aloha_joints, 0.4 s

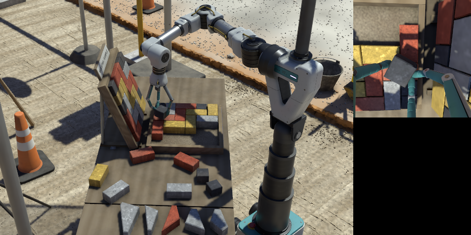R joints 79 106 -87 112 -93 79 -101, 309 -526 962, 4 -4 -100, 31 -95 5, 31, tips 0 -56 199, 5 1 198, -5 1 197. Torso joints 407. Base. Camera 1497 1019 2288, -53 -62 -58, -76 64 0
[1.378, 1.846, -1.511, 1.960, -1.623, 1.386, -1.759, 0.18, 0.000, -0.056, 0.199, 0.005, 0.001, 0.198, -0.005, 0.001, 0.197, 0.407, 0.000, 0.000, 0.000]

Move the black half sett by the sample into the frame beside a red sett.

[1.368, 1.541, -1.439, 1.921, -1.678, 1.459, -1.926, 0.17, 0.000, -0.033, 0.198, -0.006, -0.014, 0.190, 0.006, -0.014, 0.190, 0.407, 0.000, 0.000, 0.000]
